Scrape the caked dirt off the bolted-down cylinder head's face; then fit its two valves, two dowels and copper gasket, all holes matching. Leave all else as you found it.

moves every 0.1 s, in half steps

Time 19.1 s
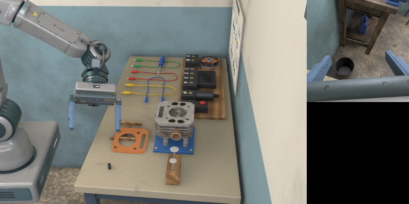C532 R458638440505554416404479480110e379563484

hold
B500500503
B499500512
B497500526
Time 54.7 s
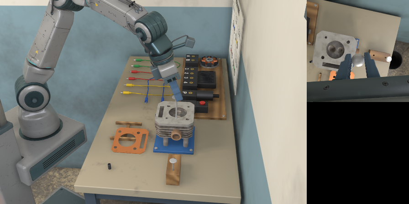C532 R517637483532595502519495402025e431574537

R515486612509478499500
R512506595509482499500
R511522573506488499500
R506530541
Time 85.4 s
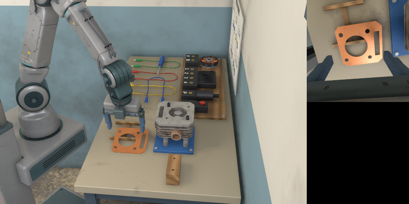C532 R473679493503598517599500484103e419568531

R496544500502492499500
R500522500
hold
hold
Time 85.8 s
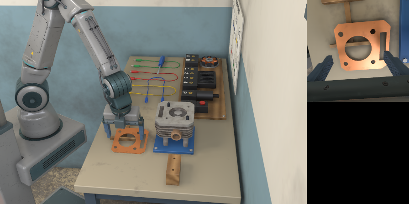C532 R472685493502598518599500487103e424570530

hold
R501512502
R502524503
R502526503500502500500
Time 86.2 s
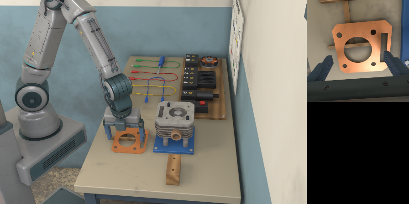C532 R472688493502598518599500487103e426571530

R499520503
R499516503
R501512502
R501506502
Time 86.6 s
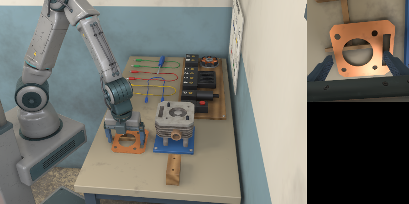C532 R472692494502598518599500486103e429572530

R501502502
hold
R500500500500500500488
hold
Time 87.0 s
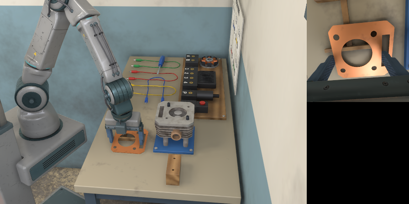C532 R472692494503598518599500486095e429573531

hold
R500500500
R500500500500500500495
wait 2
R500482500
R500462500499496498500
R500438500500478496500
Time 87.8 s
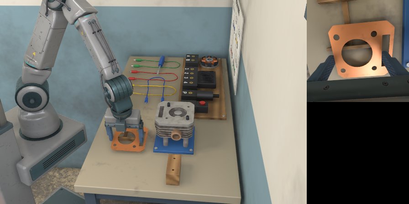C532 R472688494503598518599499487095e425571531

R501422502498458492500
R502416503495440491500
R504418507494426490500
R510426508494420490500
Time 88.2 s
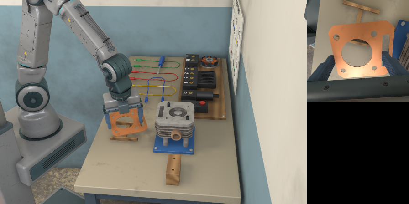C532 R473671495502599516595493529095e410566528

R512432509494420490500
R518438510494420490500
R522442510494418490500
R529448510495418491500
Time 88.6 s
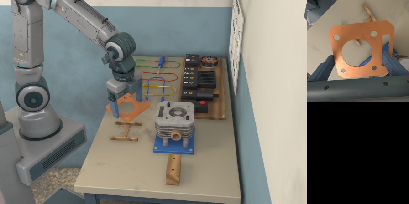C532 R476657497502599512561489579095e403564526

R534454510495420491500
R538462510495420491500
R545466508496418493500
R551472507494418494500
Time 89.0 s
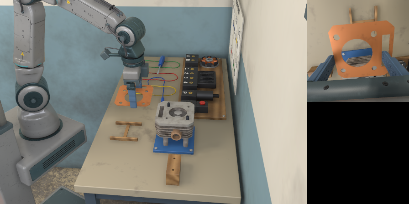C532 R484648499502600509504491599095e406565527

R555480507494420494500
R557486506494420494500
R560492504495418496500
R563500504495418496500
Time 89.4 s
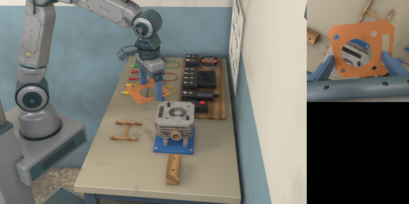C532 R495645500501600506453495588095e417567530

R566506501495418496500
R567518500493418497500
R569530499495420499500
R557544498497430499500
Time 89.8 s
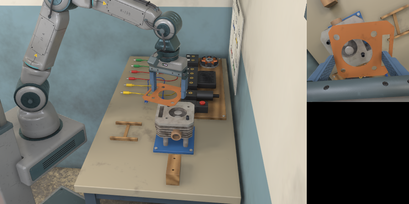C532 R511648501500600502408500538095e430573530

R540554497497444499500
R520550498496468498500e528516504
R507540500499488498500
R498522501
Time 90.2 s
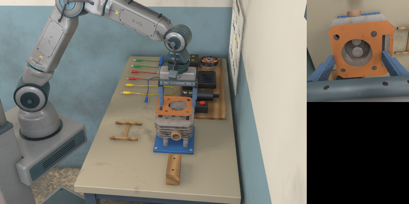C532 R517659501501600500401500512095e437577530

R499506498
R500498500500500500500
hold
R498500501
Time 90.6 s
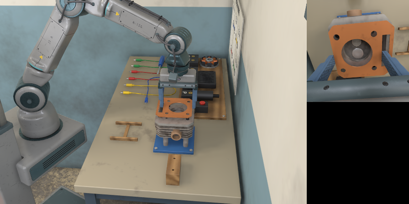C532 R517660501501600501401501512095e437577530

R497502499
R500504500
R502508499
R500508500
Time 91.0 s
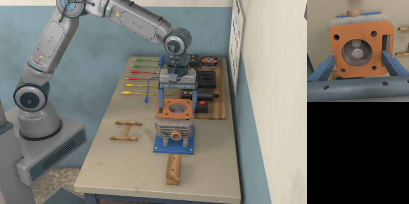C532 R517661501501600501401501512095e437577530

R500508500
R500508500
hold
hold
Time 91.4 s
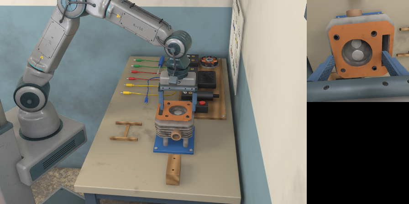C532 R517662501501600501401501512095e438578530

hold
R500504500
R500510500
hold
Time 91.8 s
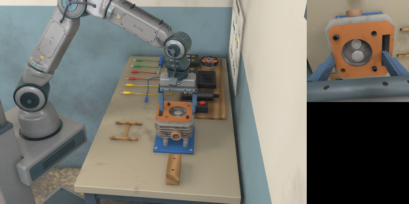C532 R517664501501600501401501512095e438578530

R500504500
hold
R500500500500500500510
R500500500500500500505
hold
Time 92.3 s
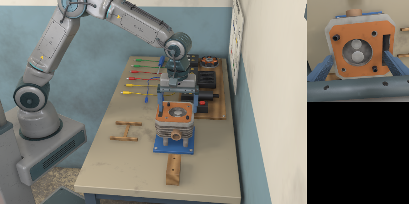C532 R517664501501600501401500512100e438578530

hold
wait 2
R498482501
R498460501499500498500
R489440502498500492500
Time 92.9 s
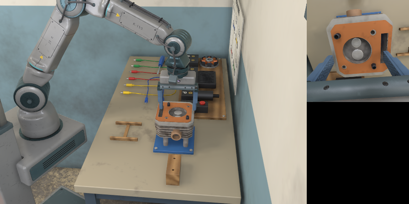C532 R517660501501600500401501512100e437577530

R477430504496500486500
R449428512494500478500
R426434516494500474500
R412442520494500474500
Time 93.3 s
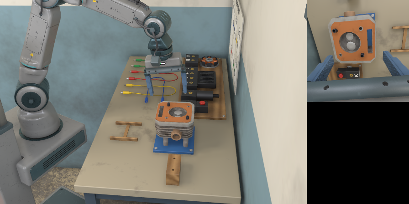C532 R507645503516599497402516512100e415567529

R415450518496500477500
R435462513498500485500
R460472507499500494500
R484486505499500498500
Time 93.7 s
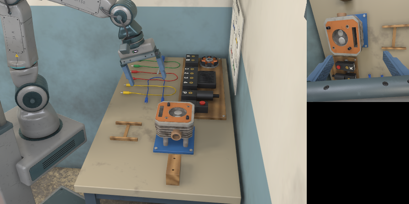C532 R492637505529596494405529511100e391563524

hold
hold
hold
hold
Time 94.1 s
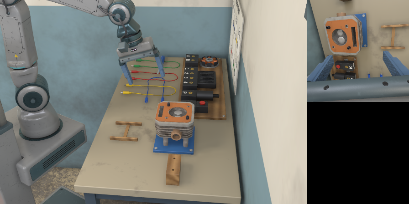C532 R492636506529596494405529511100e390563523

hold
hold
hold
hold
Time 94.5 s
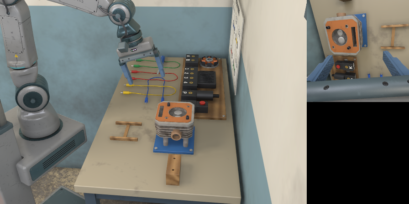C532 R492636506529596494405529511100e390563523

hold
hold
hold
hold
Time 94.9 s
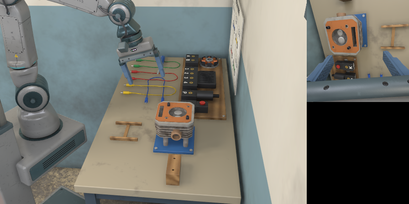C532 R492636506529596494405529511100e390563523

done
